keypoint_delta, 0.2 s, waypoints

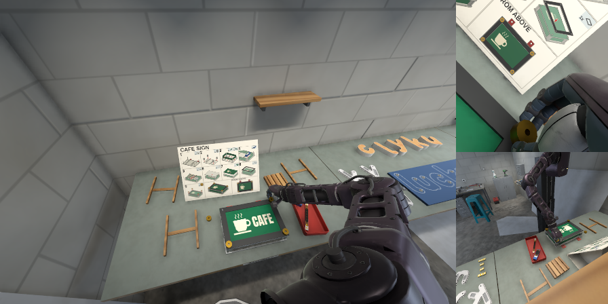R 216 707 434, 0 100 0, -31 0 95, 18, tips 12 22 104, 20 53 106, 5 53 106, -9 36 47, -18 35 43. Base. Head -28 42. Camera 1605, 0 67 74, 100 0 0

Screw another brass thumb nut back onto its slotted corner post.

R500500499478500517523500486t500513497i499493498m500493497r501499501l500500500 B500500500
